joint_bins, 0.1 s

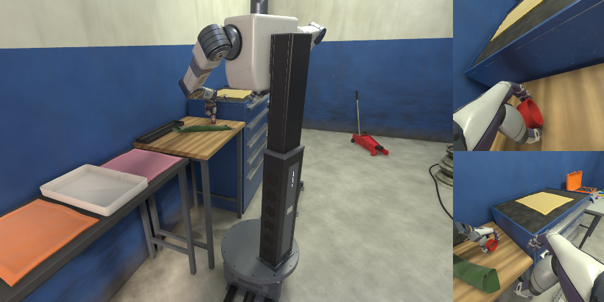R joints -16 100 -48 141 -36 -50 173, 344 -312 1016, 39 51 -77, 80 -60 1, 77, tips 15 1 125, 23 93 126, 6 92 125, -10 40 66, -22 39 60. L joints 55 -9 -85 48 38 -42 32, 579 -185 870, 0 0 -100, -78 63 0, 59, tips 15 -8 124, 23 -82 125, 7 -82 126, -10 -43 56, -22 -42 51. Torso joints 848. Base. Camera -636 848 1343, 66 -63 -41, -70 -72 -3

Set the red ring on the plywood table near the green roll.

128 128 128 128 128 128 128 202 128 128 128 128 128 128 128 128 128 128 128 128 128 128 128 128 128 128 128 128 128 128 205 128 128 128 128 128 128 128 128 128 128 129 130 128 128 130 128 128 128 128
